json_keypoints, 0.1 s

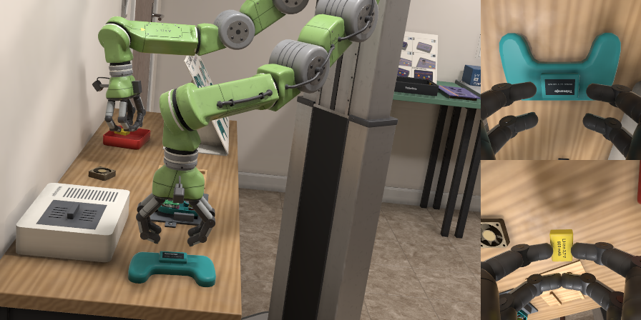R 384 -288 891, -11 15 -98, -86 -51 2, 17, tips 18 -15 131, 18 18 131, -18 6 131, -18 -6 131. L 578 275 855, -2 -2 -100, 84 -55 0, 48, tips 18 32 131, 18 -32 131, -18 -32 131, -18 32 131. Base. Camera 1200 1224 1380, -59 -75 -30, -80 59 11
{"right": {"points": [397.2, -305.6, 1009.0, 399.8, -278.4, 890.7, 368.4, -297.3, 891.4], "thumb": [18.4, -14.9, 131.2], "index": [18.4, 17.9, 130.6], "middle": [-18.4, 6.0, 131.0], "ring": [-18.4, -5.7, 131.1]}, "left": {"points": [580.1, 277.0, 975.0, 606.9, 256.3, 854.9, 549.7, 293.9, 855.2], "thumb": [18.4, 32.3, 131.1], "index": [18.4, -32.2, 131.5], "middle": [-18.4, -32.3, 131.4], "ring": [-18.4, 32.4, 131.4]}, "base": [0.0, 0.0, 0.000]}

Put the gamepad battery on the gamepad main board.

{"right": {"points": [432.8, -255.4, 1004.3, 423.0, -232.9, 886.4, 408.4, -249.2, 886.5], "thumb": [18.4, -11.9, 128.8], "index": [18.4, 12.2, 128.0], "middle": [-18.4, 0.2, 127.8], "ring": [-18.4, 0.3, 128.1]}, "left": {"points": [580.1, 276.9, 975.0, 607.0, 256.2, 854.9, 549.6, 293.8, 855.2], "index": [18.4, -32.3, 131.7], "middle": [-18.4, -32.6, 131.5], "ring": [-18.4, 32.7, 131.6]}, "base": [0.1, 0.0, 0.000]}
